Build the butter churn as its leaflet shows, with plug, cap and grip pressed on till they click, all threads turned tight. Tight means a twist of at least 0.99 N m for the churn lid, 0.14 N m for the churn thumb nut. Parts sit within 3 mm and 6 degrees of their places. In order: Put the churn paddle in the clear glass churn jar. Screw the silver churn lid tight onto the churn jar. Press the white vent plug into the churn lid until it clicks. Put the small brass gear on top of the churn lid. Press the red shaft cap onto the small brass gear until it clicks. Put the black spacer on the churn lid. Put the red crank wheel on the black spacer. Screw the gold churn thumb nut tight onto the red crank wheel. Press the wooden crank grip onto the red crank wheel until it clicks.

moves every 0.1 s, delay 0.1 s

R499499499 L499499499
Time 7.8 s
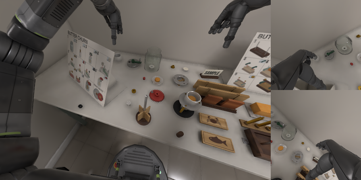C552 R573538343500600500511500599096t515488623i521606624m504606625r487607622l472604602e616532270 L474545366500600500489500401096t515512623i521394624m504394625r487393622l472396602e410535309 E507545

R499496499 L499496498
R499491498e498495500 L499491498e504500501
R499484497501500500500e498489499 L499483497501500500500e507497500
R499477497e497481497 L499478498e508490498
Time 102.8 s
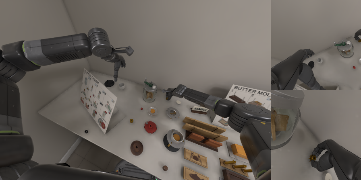C546 R569657380500600500508500600014t515531625i524560626m507559626r490540566l478539560e601579291 L474577361500600501481500402096t515522618i521384618m504384620r487384616l472386595e395535307 E507546

Ri500494500
Ri500494500
Rt500504499i499499499m499497499
Rt501510498i499498498m499495498r500500499l501501498
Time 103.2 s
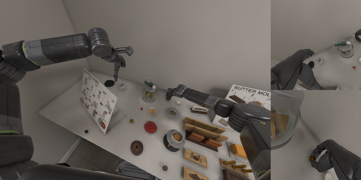C546 R569657380500600500508500600013t515529624i524555626m507559625r490540566l478539560e601579291 L474577361500600501481500402096t515522618i521384618m504384620r487384616l472386595e395535307 E507546

Rr500500497
Rt501510498i499497499l501501497
Rt501510498i499496499m500494498r500500497
Rr500500497l501500498
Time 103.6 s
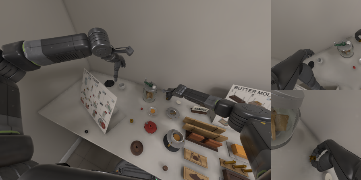C546 R569657380500600500508500600010t515532624i524556625m506558625r490540563l479540557e601579291 L474577361500600501481500402096t515522618i521384618m504384620r487384616l472386595e395535307 E507546

Ri499495498l500500498
Rt500510497r500500497l500500498
R500497499l500500498
R500486499t500511497r500501497l500501498
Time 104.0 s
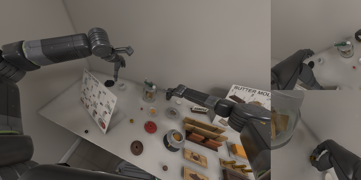C546 R569657380500600500508500600010t515532624i524556625m506558625r490540560l479540555e601579291 L474577361500600501481501402096t515522618i521384618m504384620r487384616l472386595e395535307 E507546

R499472499501501501500m499493497l500501498
R492458500501506501500r500501498l500501498
R484450500500512500500r500501498l500501498e500479507
R478444501500516500500t501512496i499495498m500492496e494476512
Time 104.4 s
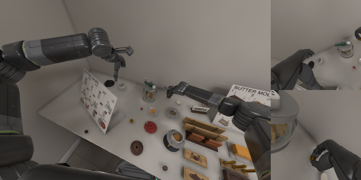C546 R567646380499600501513499599010t515532624i524556625m506558626r490541557l478541552e603573291 L474577361500600501481500402096t515522618i521384618m504384620r487384616l472386595e395535307 E507546

R476443501499518500500t501513496i499494498r500501499e489475515
R476443501499518500500r499501499
R476443501500518500500
R477444501500518500500
